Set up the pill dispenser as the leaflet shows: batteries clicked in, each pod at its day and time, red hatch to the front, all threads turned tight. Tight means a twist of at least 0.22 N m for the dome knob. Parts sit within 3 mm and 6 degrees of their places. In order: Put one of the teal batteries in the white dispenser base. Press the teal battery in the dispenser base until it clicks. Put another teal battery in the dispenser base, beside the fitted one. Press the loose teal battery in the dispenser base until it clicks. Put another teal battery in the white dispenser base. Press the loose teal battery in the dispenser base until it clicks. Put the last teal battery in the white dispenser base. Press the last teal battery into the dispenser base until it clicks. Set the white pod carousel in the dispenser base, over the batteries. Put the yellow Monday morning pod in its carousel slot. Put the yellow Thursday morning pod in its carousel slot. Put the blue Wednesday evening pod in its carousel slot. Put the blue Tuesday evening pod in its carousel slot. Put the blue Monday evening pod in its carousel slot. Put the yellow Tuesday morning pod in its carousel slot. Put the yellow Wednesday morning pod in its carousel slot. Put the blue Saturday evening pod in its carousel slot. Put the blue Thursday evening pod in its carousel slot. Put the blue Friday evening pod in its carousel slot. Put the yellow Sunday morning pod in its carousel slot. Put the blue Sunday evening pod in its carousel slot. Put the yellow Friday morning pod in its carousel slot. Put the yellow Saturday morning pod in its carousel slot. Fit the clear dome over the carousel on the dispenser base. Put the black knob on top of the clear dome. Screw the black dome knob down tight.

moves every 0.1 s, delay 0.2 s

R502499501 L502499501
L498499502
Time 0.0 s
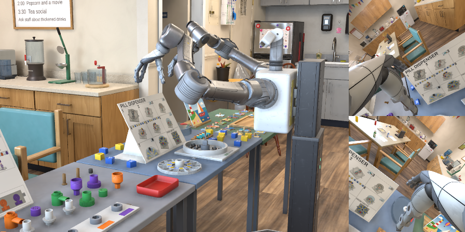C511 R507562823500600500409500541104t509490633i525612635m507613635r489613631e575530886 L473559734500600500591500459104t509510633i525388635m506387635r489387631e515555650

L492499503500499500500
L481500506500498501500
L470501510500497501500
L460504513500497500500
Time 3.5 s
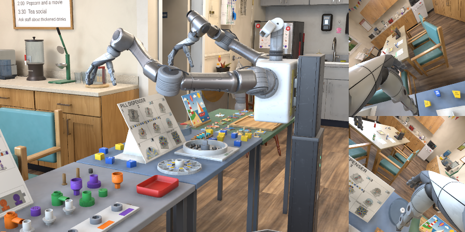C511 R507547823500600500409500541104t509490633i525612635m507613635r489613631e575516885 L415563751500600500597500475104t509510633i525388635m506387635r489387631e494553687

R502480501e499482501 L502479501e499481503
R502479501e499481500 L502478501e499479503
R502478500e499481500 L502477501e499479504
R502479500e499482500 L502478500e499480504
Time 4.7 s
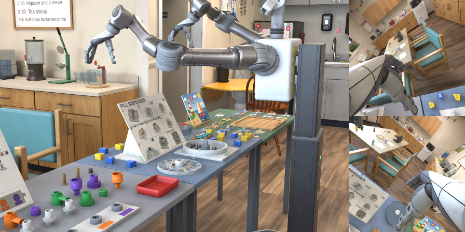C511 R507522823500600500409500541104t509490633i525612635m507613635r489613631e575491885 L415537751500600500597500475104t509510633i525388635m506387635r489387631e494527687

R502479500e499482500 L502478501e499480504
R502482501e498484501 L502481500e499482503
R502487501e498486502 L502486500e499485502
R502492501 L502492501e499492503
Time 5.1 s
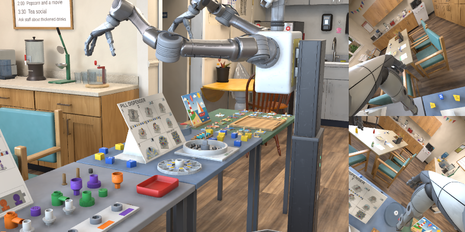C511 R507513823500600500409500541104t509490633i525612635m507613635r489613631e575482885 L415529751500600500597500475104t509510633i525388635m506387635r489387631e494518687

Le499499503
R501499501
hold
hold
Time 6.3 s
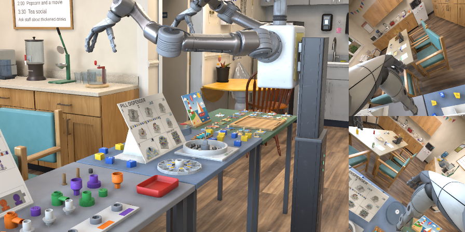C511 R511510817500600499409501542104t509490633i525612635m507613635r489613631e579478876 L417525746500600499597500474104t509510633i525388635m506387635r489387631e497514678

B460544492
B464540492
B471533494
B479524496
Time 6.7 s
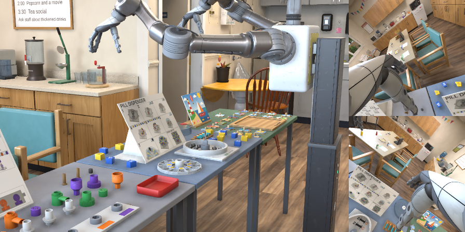C511 R520509793500600500410500544104t509490633i525612635m507613635r489613631e589478854 L425525724500600500596500472104t509510633i525388635m506387635r489387631e502514657

B488513498
hold
hold
hold
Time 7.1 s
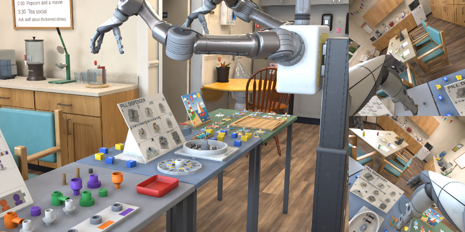C511 R525509781500600501411500546104t509490633i525612635m507613635r489613631e595478841 L429525713500600500596500470104t509510633i525388635m506387635r489387631e505514646

hold
hold
R503498497 L503498497
Ri499500500m500493500r500498500
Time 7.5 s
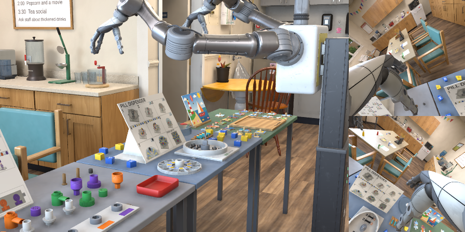C511 R524510782500600500411500546104t509490633i525612635m507613635r489613631e595478840 L428525715500600500596500471104t509510633i525388635m506387635r489387631e505514645

Ri496500500m499472494r499479500
Ri493500500m499446474r499445485
Ri493500499m500444451r500437458
Rm501466457r501455444
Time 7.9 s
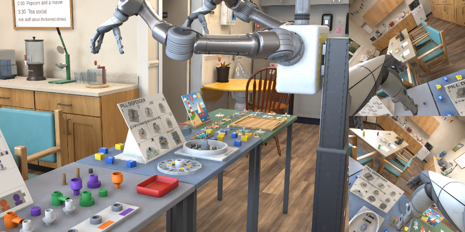C511 R524510782500600500411500546101t509490633i524612635m506603635r488608632e595478841 L429525714500600500596500471104t509510633i525388635m506387635r489387631e505514646

Rm501488472r502484456
hold
Rm500499495
Rt501504501i500501500r500500498
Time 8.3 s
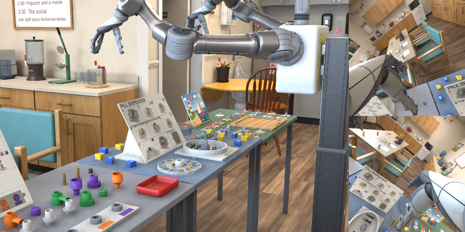C511 R524510782500600500411500546072t509490633i517608636m507548584r489543575e595478841 L429525714500600500596500471104t509510633i525388635m506387635r489387631e505514646

R502499502500503500500t501507501i499498500
R503500504500507500500t502510501i500494500
R504504508500516500500t502510500i500491500e502488495
R504510512500524500500t502510500i500490500e503479491
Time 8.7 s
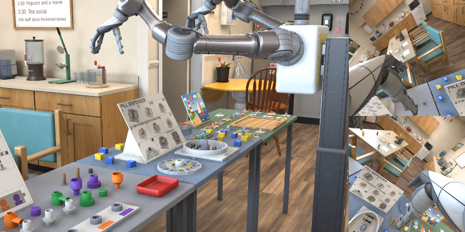C511 R524510782500600500412500547067t509494634i517607636m506547581r489544571e595478840 L429525714500600500596500471104t509510633i525388635m506387635r489387631e505514646

R504520515500529501500t500507501i500494501m500500499r500500499e502477488
R505529516500531500500t500499500i500501500r500499500e499479485
R505537517500532500500t500500499i500500499r500500501e495482482
R504541517501533500500i500501499r500500501e488491482
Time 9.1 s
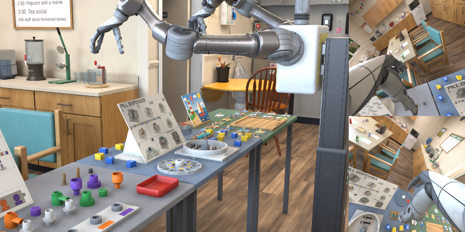C511 R525517787500600500435500576049t511506635i516596636m507547580r489544571e596468836 L429525714500600500596500471104t509510633i525388635m506387635r489387631e505514646

R504545517501533500500t501502499i500498499e483499483
R504548517500532500500t500511500i500489500m500500499r500500499e479512488
R505552517500532500500t500501500i500499500m500500501e477517489
R505556517500532500500i500501500m500500501e476523490
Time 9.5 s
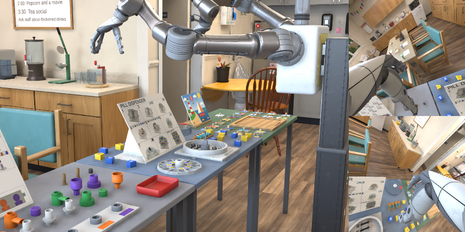C511 R526533794500600500473500596050t511506633i516597635m507547580r489543572e593465830 L429525714500600500596500471104t509510633i525388635m506387635r489387631e505515646

R505557517500532500500m500500501e476533495
R505559517500532500500e477542499
R504560517500532500500r500500501
R504560517500532500500
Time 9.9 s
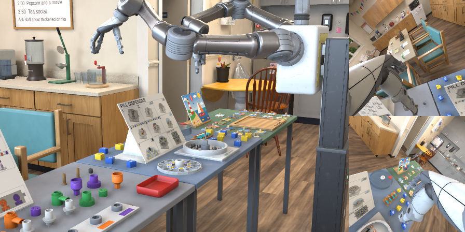C511 R528557801500600500520500598047t512508634i516595635m506547580r489543571e584475827 L429525714500600500596500471104t509510633i525388635m506387635r489387631e505515646

R505559517500531500500
R505559516500531500500
R505558516500532501500
R505557516500532501500
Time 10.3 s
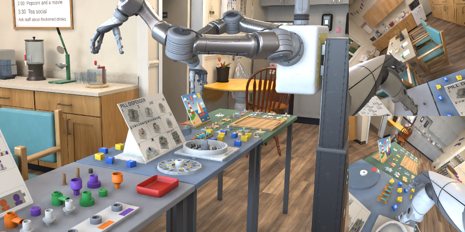C511 R529583808500600500563500578048t511507633i516595635m506547580r489543572e576495829 L428525714500600500596500471104t509510633i525388635m506387635r489387631e505515646

R505554517500532501500
R505551517500532501500
R505547517500531501500
R505544517500531501500
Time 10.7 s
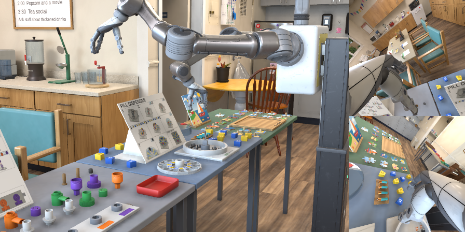C511 R530607815501600500592499539048t511507633i516595635m506547580r489543572e575517830 L429525714500600500596500471104t509510633i525388635m506387635r489387631e505515646

R505538517500532501500
R504533516500532501500
R504527515500530502500
R504522515500527502500
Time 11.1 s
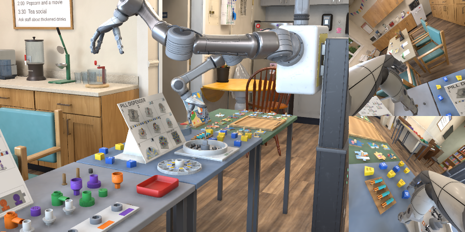C511 R532627822501600500600499492048t511507633i516595635m506547580r489543572e578536830 L429525714500600500596500471104t509510633i525388635m506387635r489387631e505515645

R503515511500519502500
R502508505500510501500
R502503502500504501500
hold
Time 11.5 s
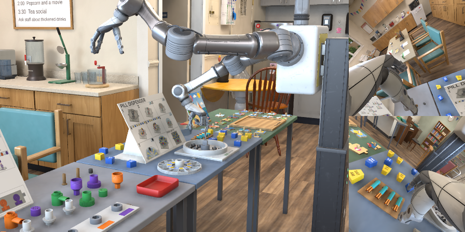C511 R533637828501600500589499455048t511507633i516595635m506547580r489543572e581547830 L429525714500600500596500471104t509510633i525388635m506387635r489387631e505515645

hold
hold
hold
hold
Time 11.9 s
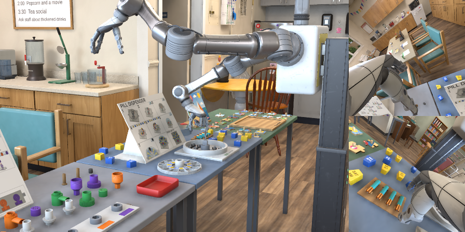C511 R533638828500600500588500452048t511507633i516595635m506547580r489543572e582548830 L429525714500600500596500471104t509510633i525388635m506387635r489387631e505515646

hold
R503497499
hold
R503498500
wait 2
